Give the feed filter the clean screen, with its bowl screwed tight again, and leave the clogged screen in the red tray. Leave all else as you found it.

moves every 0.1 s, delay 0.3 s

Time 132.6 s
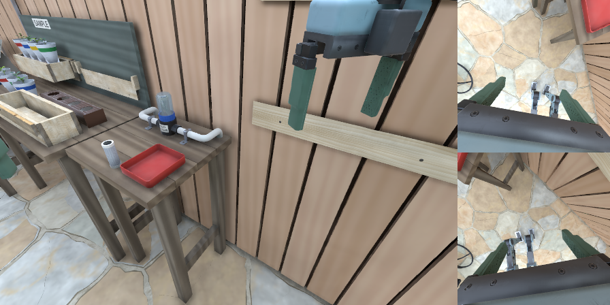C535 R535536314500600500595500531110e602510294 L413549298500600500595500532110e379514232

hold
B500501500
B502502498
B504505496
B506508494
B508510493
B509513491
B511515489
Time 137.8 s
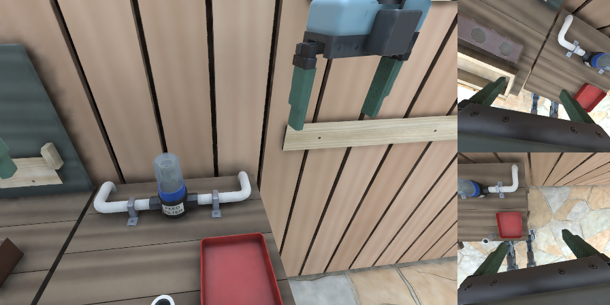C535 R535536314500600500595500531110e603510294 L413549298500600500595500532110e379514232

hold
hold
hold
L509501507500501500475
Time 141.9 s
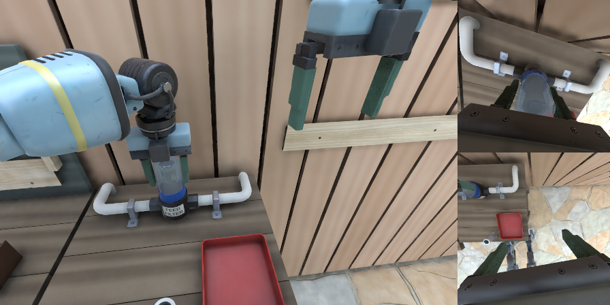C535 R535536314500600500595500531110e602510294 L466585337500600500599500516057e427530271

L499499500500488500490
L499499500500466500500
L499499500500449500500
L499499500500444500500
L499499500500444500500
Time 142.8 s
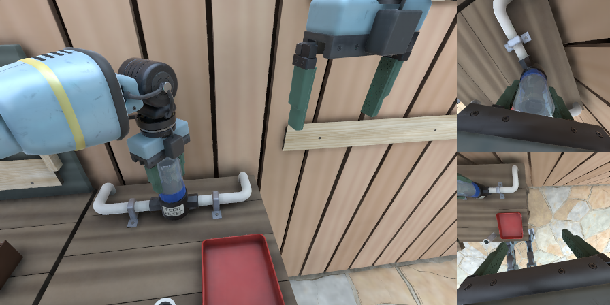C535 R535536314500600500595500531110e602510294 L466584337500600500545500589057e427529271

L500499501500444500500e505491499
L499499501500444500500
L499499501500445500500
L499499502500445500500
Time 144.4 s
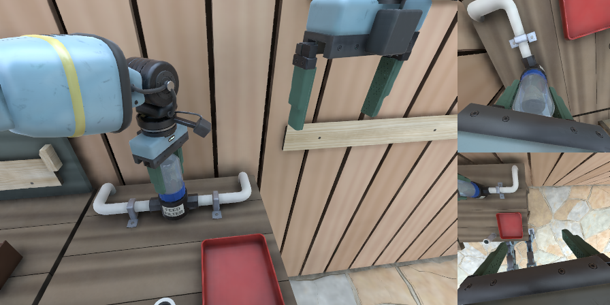C535 R535536314500600500595500531110e602510294 L466584337500600500470500405057e432518268

L497500501500479500500
L497500501500494500500
hold
hold
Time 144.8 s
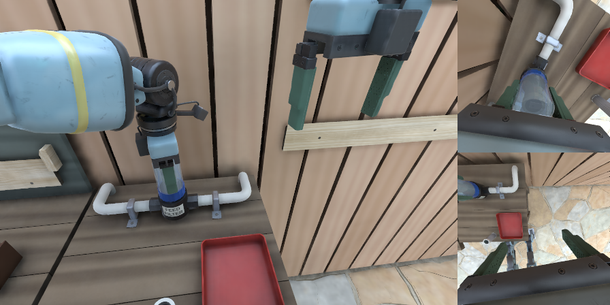C535 R535536314500600500595500531110e602510294 L466584337500600500537500407057e435516268

L497500501500500500515
hold
hold
hold
L501500499500513500500
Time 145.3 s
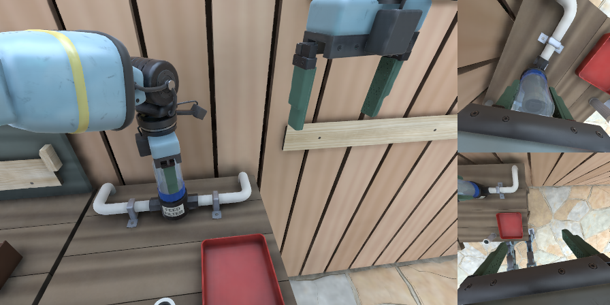C535 R535536314500600500595500531110e602510294 L466584337500600500539500408057e435516268

L501500499500533500500e488512503
L501500500500548500500
L499500501500552499500
L500499500500553500500
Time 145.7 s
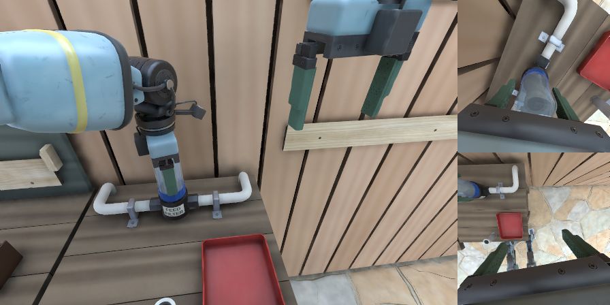C535 R535536314500600500595500531110e602510294 L466584337500600500532500405072e434516268

L500500500500553500500
L501500500500553500500
L501501500500553500500
L501500500500554500500
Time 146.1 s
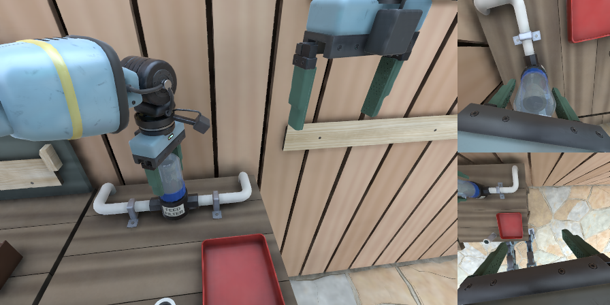C535 R535536314500600500595500531110e602510294 L466584337500600500460500408072e430521269

L500500500500554500500
L500500500500553500500
L500500500500553500500
L500500500500553500500e498503500
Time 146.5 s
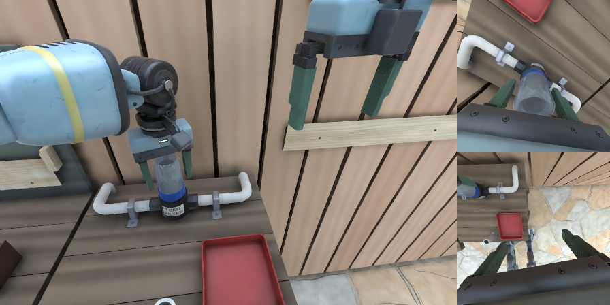C535 R535536314500600500595500531110e602510294 L466584337500600500407500464072e429524270

L500500500500553500500
L501500500500553500500
L501500500500553500500
L500500500500553499500
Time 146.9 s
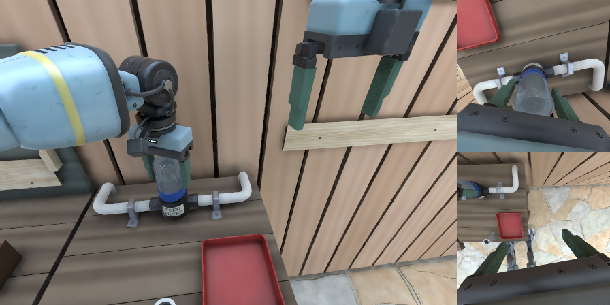C535 R535536314500600500595500531110e602510294 L466584337500600500409500541072e428527270

L500500500500553499500
L500501500500553500500e500501500
L501500500500554500500
L501500500500554500500
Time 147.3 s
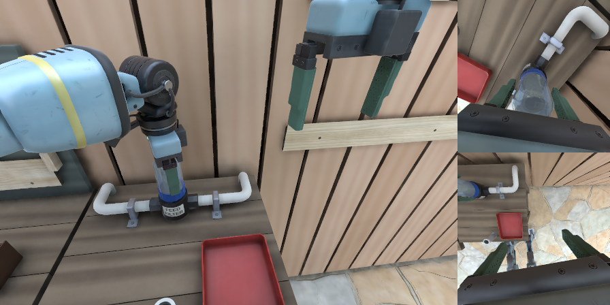C535 R535536314500600500595500531110e602510294 L466584337500600500465500594072e427529271

L500500500500553500500
L500500500500553500500
L500500500500554500500
L500500500500542500500
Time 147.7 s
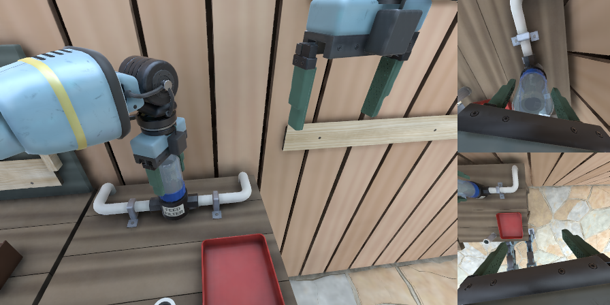C535 R535536314500600500595500531110e602510294 L466584337500600500543500590072e427530271

L500500500500520500500
hold
hold
L500500500500500500460
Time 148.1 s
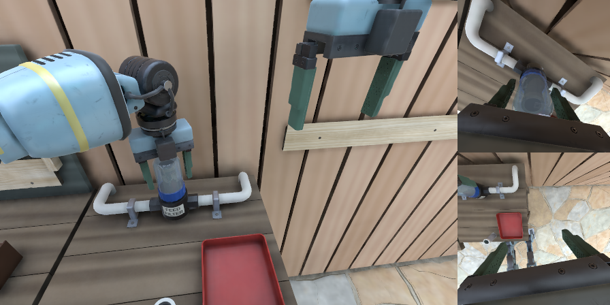C535 R535536314500600500595500531110e602510294 L466584337500600500592500539072e427532271

L500500500500500500460
L500500500500500500460
L501500500500500500460
L501500500500496500490
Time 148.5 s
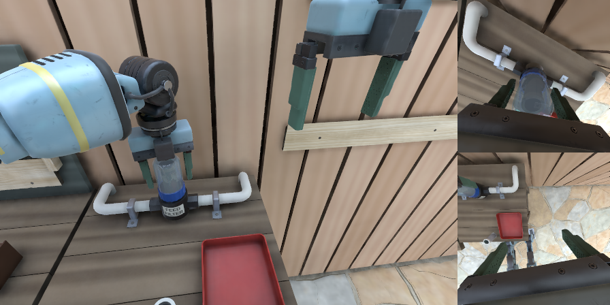C535 R535536314500600500595500531110e602510294 L466584337500600500594500535068e427532271

L501500500500478500490
L501500500500458500490
L501500500500448500500e502493499
L501500500500446500500
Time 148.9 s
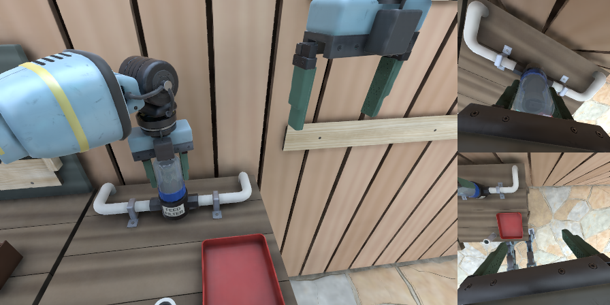C535 R535536314500600500595500531110e602510294 L466584337500600500593500537057e427532271

L501500500500447500500
L502500500500447500500
L502500500500446500500
L502500501500446500500
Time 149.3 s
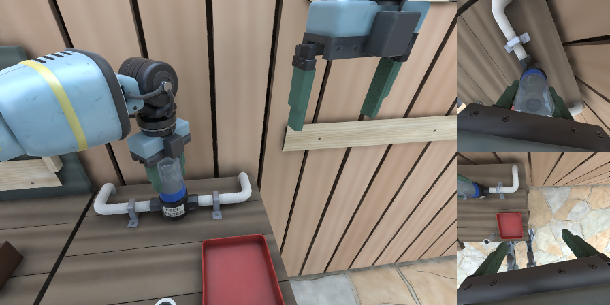C535 R535536314500600500595500531110e603511294 L466584337500600500548500588057e427530271

L502500501500446500500
L502500501500446500500
L501500501500446500500
L501500501500447500500e505492500
